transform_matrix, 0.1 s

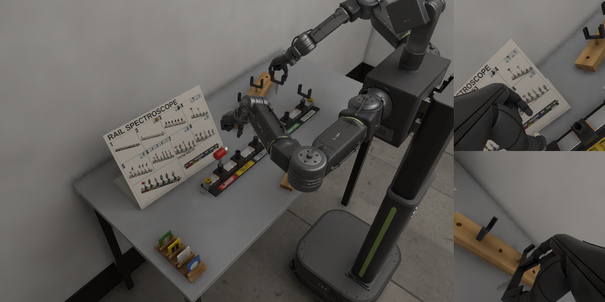R 557 -27 184, 1 1 -100, 99 13 1, 39, tips 12 4 105, 13 73 105, 6 38 53, -8 35 47, -18 35 43. L 439 393 210, 1 0 -100, -100 0 -1, 21, tips 13 -16 105, 13 -63 106, 5 -37 62, -8 -34 55, -18 -33 50. Base. Camera -224 1142 1113, 48 -52 -71, -74 -68 -1
right matrix: -0.128 0.992 0.007 0.557 0.992 0.128 0.005 -0.027 0.004 0.007 -1.000 0.184; gripper: 0.039; thumb: 0.012 0.004 0.105; index: 0.013 0.073 0.105; middle: 0.006 0.038 0.053; ring: -0.008 0.035 0.047; little: -0.018 0.035 0.043
left matrix: -0.001 -1.000 0.005 0.439 -1.000 0.001 -0.004 0.393 0.004 -0.005 -1.000 0.210; gripper: 0.021; thumb: 0.013 -0.016 0.105; index: 0.013 -0.063 0.106; middle: 0.005 -0.037 0.062; ring: -0.008 -0.034 0.055; little: -0.018 -0.033 0.050
base: 0.000 0.000 0.000

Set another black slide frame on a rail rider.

right matrix: -0.050 0.999 0.001 0.492 0.999 0.050 -0.002 0.009 -0.002 0.001 -1.000 0.192; gripper: 0.024; thumb: 0.013 0.020 0.104; index: 0.014 0.057 0.105; ring: -0.009 0.035 0.048
left matrix: -0.001 -1.000 0.006 0.439 -1.000 0.001 -0.003 0.393 0.003 -0.006 -1.000 0.210; index: 0.013 -0.062 0.106; middle: 0.005 -0.036 0.062
